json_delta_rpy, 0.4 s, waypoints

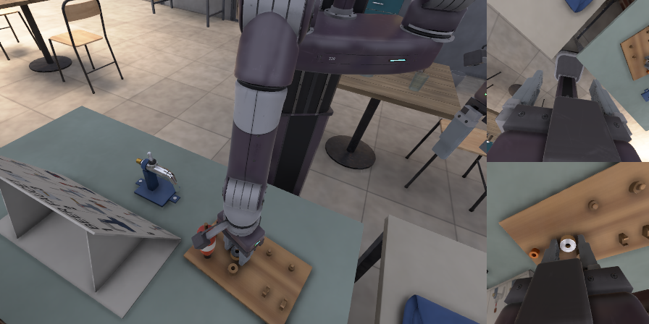R 425 -329 28, 0 0 -100, 82 58 0, 39. L 406 83 309, 0 0 -100, 0 -100 0, 94. Base. Camera 689 -393 583, -70 15 -70, 14 99 7

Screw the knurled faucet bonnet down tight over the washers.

{"right": {"position": {"x": -0.1, "y": 0.0, "z": -0.7}, "grip": 0.00}, "left": {"position": {"x": -0.2, "y": 0.0, "z": 0.0}}, "base": {"forward": -0.2, "left": 0.0, "turn_left": 0.0}}
